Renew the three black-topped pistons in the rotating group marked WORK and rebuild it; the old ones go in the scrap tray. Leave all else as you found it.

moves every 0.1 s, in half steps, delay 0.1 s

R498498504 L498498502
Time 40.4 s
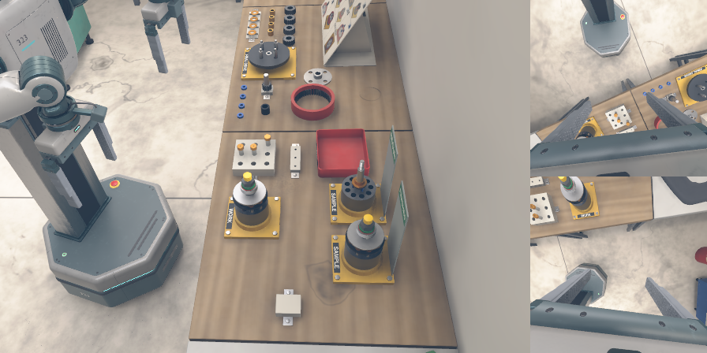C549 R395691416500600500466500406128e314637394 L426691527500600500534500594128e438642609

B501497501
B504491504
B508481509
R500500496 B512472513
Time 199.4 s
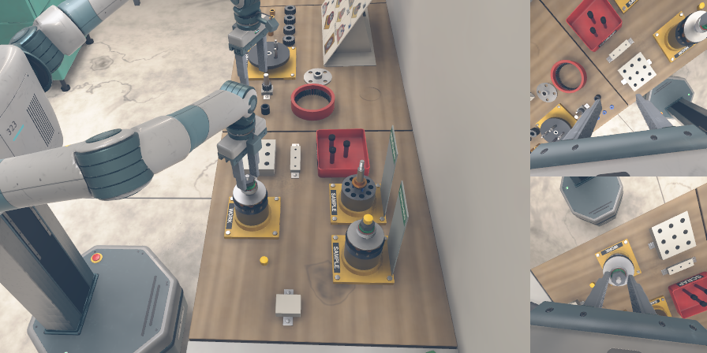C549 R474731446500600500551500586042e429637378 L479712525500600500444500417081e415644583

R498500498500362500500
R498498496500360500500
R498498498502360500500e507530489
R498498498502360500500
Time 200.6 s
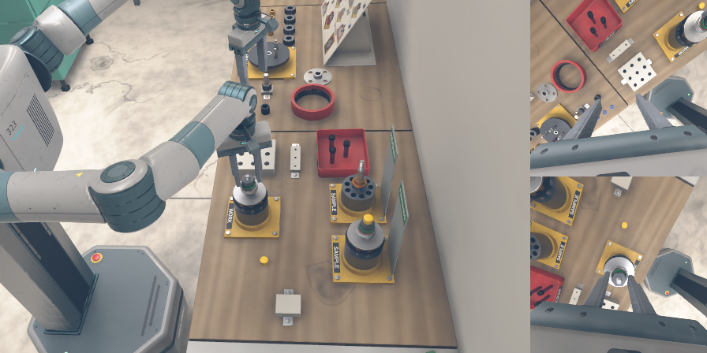C549 R474731446500600500405500469042e432651373 L479712525500600500444500417081e415644583

R498498498500360500500
R498500498500362500500e504522502
R498498498500362500500
R498498498500362500500
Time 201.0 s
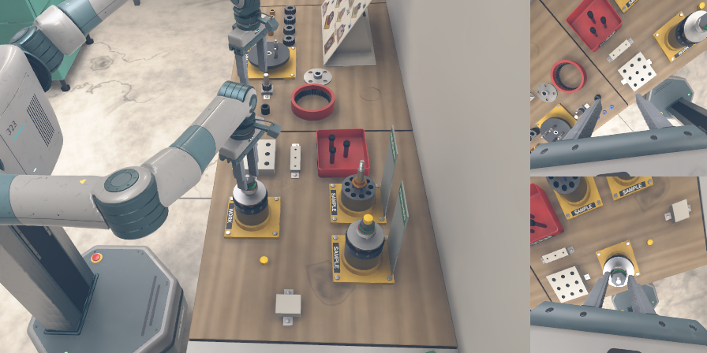C549 R474731446500600500456500410042e432655372 L479712525500600500445500417081e415644583

R498498498500362500500
R498498496500386498500e502512500
R498498496500428498500
R498498498
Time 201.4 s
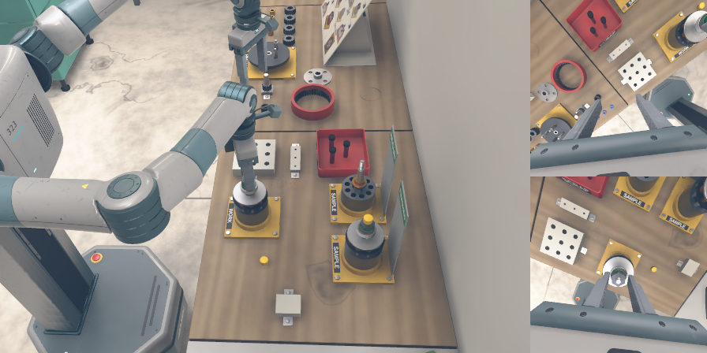C549 R474731446500600500528500404042e432658371 L479712525500600500444500417081e415644583

R498498498500490500500
hold
hold
hold
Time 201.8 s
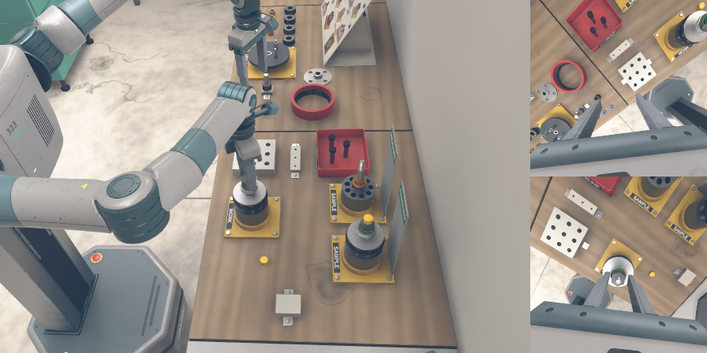C549 R474731446500600500536500407042e432657371 L479712525500600500444500417081e415644583

R498498498500500500460
R496498498500500500460
R496498498500500500466
hold
R498498496500508500500
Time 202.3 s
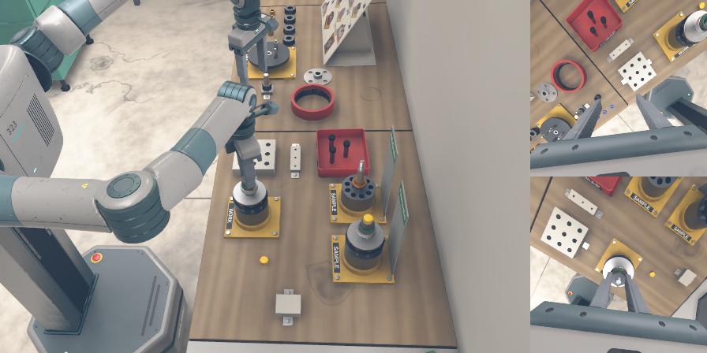C549 R474731446500600500536500407029e432657371 L479712526500600500444500417081e415644583

R498498496500544500500
R498498496500586500500
R498498496500618500500
R498498498500630500500e499486506
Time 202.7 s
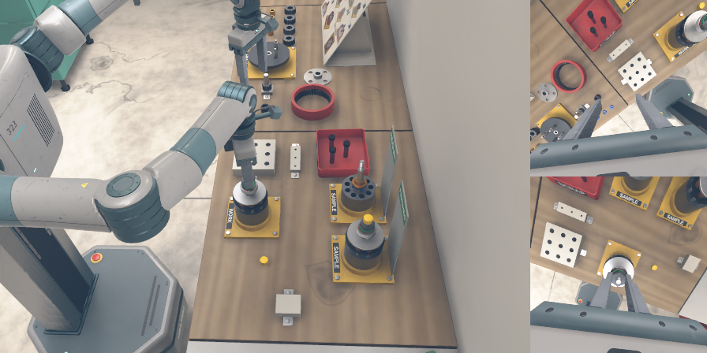C549 R474731446500600500508500400029e432657371 L479712526500600500444500417081e415644583

R498498498500632500500
R498498498500634500500
R498498498502634500500
R498498498502634500500e499484506
